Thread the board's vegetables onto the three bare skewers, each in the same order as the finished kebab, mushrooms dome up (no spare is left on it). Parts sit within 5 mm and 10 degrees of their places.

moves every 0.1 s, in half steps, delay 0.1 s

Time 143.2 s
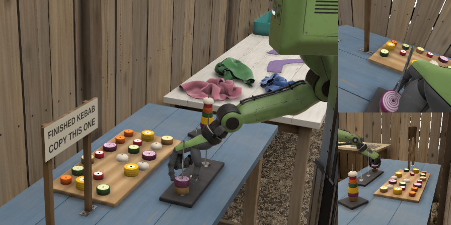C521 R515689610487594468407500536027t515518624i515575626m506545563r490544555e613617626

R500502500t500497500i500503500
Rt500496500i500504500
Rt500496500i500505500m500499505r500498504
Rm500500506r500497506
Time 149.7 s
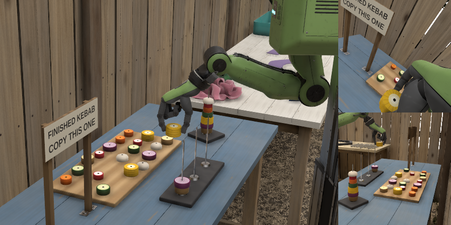C521 R510649611497599486401499516025t515519624i515572625m507545562r490543556e605620627

R518514497500498500500
R503512498
hold
hold
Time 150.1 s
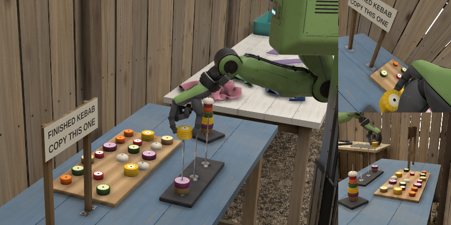C521 R515650610498599486401500514025t515519624i515572625m507545562r490543556e612618627

hold
hold
R500500500
R500502500
R500506500
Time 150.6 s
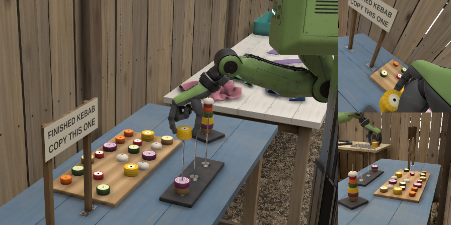C521 R515650610498599486401500514025t515519624i515572625m507545562r490543556e612618626

R500510500
R500512500
R500516500
R500522500
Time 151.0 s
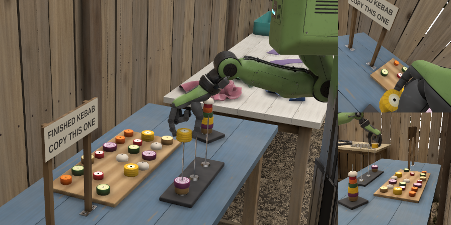C521 R515653610498599486401500514025t515519624i515572625m507545562r490543556e612618626

R500534500497502500500
R501546502493508500500
R500554503487516502500
R501554504481524504500
